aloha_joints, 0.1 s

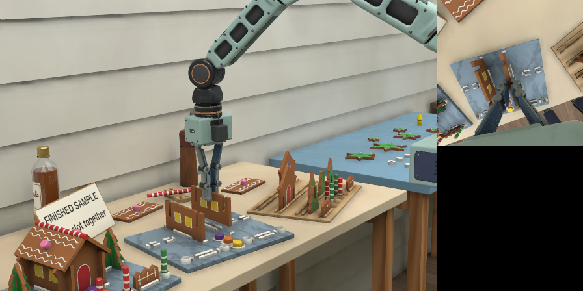R joints -28 51 -9 84 10 45 27, 562 213 101, 0 0 -100, -22 -98 0, 6. Torso joints 449. Base. Camera -417 1389 549, 61 -76 -22, -78 -62 -3
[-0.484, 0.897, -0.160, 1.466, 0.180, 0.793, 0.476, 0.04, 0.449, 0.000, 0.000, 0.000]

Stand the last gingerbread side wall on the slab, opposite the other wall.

[-0.478, 0.917, -0.157, 1.462, 0.182, 0.778, 0.470, 0.03, 0.449, 0.000, 0.000, 0.000]
